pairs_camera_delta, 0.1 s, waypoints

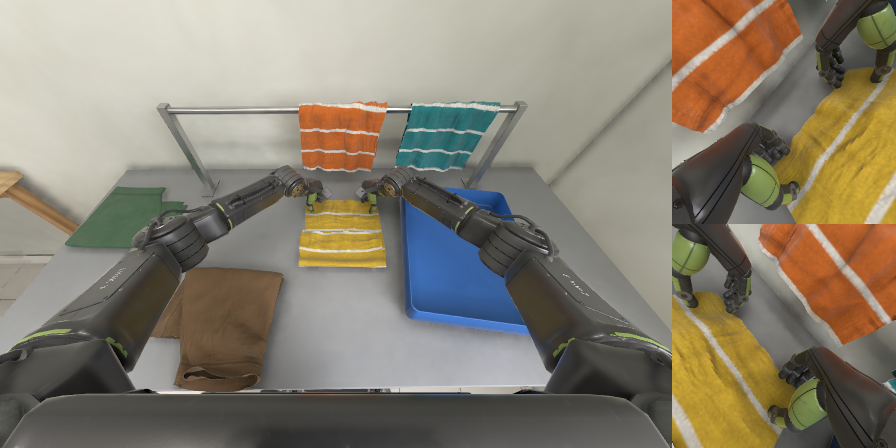R 113 -68 809, -2 60 80, -34 -75 56, 40, tips 15 19 125, 21 74 126, 4 74 125, -12 75 122, -28 77 109. L -73 -69 810, 1 60 80, -35 75 -56, 40, tips 14 -19 124, 21 -74 126, 4 -74 125, -12 -74 121, -28 -77 109. Base. Head 0 52. Camera 612, 0 -61 -79

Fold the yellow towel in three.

R: position x=+0 y=+3 z=+2 rotation rx=-0.2 ry=+0.1 rz=-0.1 grip=-4 thumb thumb_x=+0 thumb_y=+3 thumb_z=+0 index index_x=+0 index_y=-3 index_z=+0 middle middle_x=+0 middle_y=-3 middle_z=+0 ring ring_x=+0 ring_y=-2 ring_z=+0 little little_x=+0 little_y=-2 little_z=+0 | L: position x=+0 y=+4 z=+3 rotation rx=-0.2 ry=-0.4 rz=+0.3 grip=-3 thumb thumb_x=+1 thumb_y=-2 thumb_z=+1 index index_x=+0 index_y=+2 index_z=+0 middle middle_x=+0 middle_y=+3 middle_z=+1 ring ring_x=+0 ring_y=+2 ring_z=+0 little little_x=+0 little_y=+3 little_z=+0 | base forward=-1 left=+0 turn_left=+0.0
